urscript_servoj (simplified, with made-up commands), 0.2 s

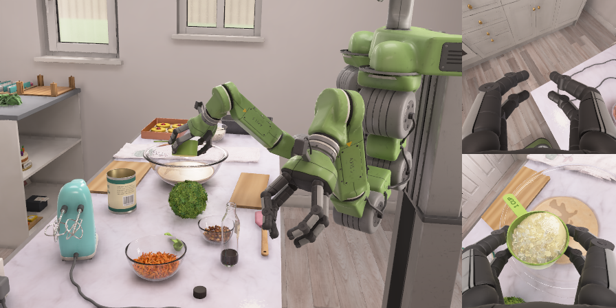R joints -16 -2 64 69 107 124 -77, 620 -174 1057, 55 -36 -75, -73 -64 -23, 78, tips 19 -49 147, 18 45 147, -18 44 147, -18 -47 146. L joints 60 -24 82 95 127 139 -143, 305 580 1154, 36 61 -71, 86 -50 0, 31, tips 18 24 147, 18 -23 147, -18 -24 147, -18 23 147. Torso joints 702. Base. Camera 328 1319 1519, 9 -95 -30, -99 -10 3
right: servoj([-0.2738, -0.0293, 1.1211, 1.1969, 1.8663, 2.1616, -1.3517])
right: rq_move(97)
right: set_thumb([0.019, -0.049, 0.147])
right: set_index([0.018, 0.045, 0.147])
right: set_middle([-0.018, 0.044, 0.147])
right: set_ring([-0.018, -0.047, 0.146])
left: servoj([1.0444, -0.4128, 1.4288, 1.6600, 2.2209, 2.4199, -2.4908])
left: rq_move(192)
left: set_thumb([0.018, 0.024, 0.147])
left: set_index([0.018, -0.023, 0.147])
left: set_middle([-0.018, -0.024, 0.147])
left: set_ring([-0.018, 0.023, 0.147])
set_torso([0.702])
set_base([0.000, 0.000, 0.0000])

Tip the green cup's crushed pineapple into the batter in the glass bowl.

right: servoj([-0.2463, 0.0598, 1.1075, 1.1256, 1.8660, 2.2558, -1.2661])
right: rq_move(127)
right: set_thumb([0.019, -0.040, 0.146])
right: set_index([0.018, 0.027, 0.145])
right: set_middle([-0.018, 0.027, 0.145])
right: set_ring([-0.018, -0.028, 0.144])
left: rq_move(193)
left: set_ring([-0.018, 0.024, 0.147])
set_base([0.000, 0.000, 0.0001])
